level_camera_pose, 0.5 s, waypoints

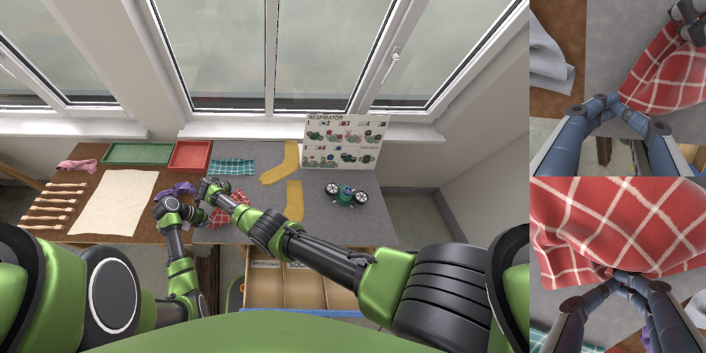R -205 872 413, -11 99 3, -66 -5 -75, 0, tips 0 -6 144, 12 4 146, -12 3 147. L -280 857 289, 1 100 9, 100 -1 0, 0, tips 0 0 143, 12 -6 148, -12 -10 145. Base. Head 0 57. Camera 1651, 0 84 54, 100 0 0
R449718353489599503434495425000t500500500i500500500m500500500 L430714322501600509600499500000t500500500i500500500m500500500 B500500500 E500500

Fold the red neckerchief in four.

R450713354489599503434495425000t500525485i500481490m500479488 Lt500480487i500524487m500515493
